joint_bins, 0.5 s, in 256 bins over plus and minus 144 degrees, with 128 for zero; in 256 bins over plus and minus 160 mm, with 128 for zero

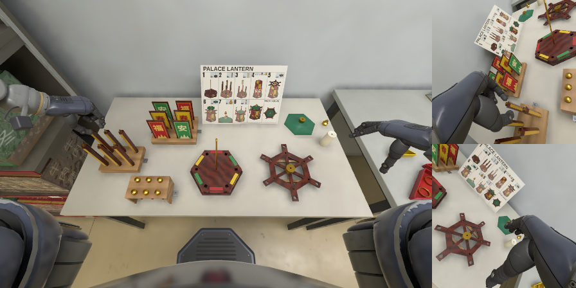R joints 92 46 -40 110 69 -107 -25, 346 -431 336, 0 1 -100, 97 26 1, 96, tips 15 -12 123, 21 106 124, 4 106 125, -13 107 122, -28 104 102. L joints 80 64 -61 87 89 -91 -48, 445 392 312, 0 1 -100, -67 75 1, 12, tips 16 -26 123, 16 -63 124, 6 -44 73, -9 -40 65, -21 -39 59. Torso joints 686. Base. Head 0 57. Camera 102 0 753, 54 0 -84, 0 -100 0

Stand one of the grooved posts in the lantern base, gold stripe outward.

128 128 128 128 128 128 128 255 128 128 128 128 128 128 128 128 128 128 128 128 128 128 128 126 124 124 122 127 129 113 50 127 137 130 126 116 131 128 128 130 128 128 129 127 128 129 128 128 128 128 128 128
